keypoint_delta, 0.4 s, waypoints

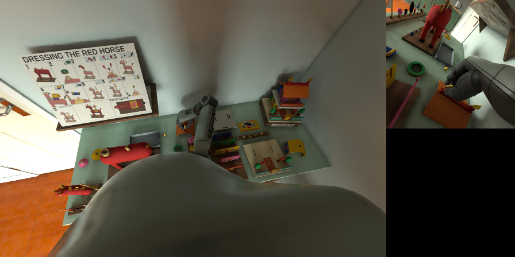R -54 825 484, -8 100 0, -100 -8 -1, 2, tips 20 46 148, 31 66 150, 8 66 150, -13 51 67. Base. Head -19 60. Camera 910, 0 87 49, 100 0 0

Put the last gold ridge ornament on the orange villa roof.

R500501500511501500489499500t500495500i500505500m500506500r500499505 B500500500
